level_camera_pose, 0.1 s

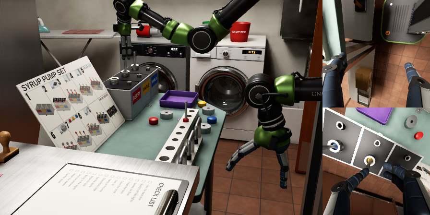R -159 303 1494, 0 100 1, 23 1 -97, 31, tips 0 -25 146, 12 23 147, -12 23 146. L 254 494 820, -25 97 6, 93 25 -26, 126, tips 0 75 145, 12 -74 147, -12 -74 147. Base. Camera 1340, 0 34 94, 100 1 0
R460576623500600501523501403031t500500500i500500500m500500500 L564624455475597506593525474126t500500500i500500500m500500500 B500500500

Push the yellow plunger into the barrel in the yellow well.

R464573619500600500524500403034t500497501 L563623455476597506593525474126
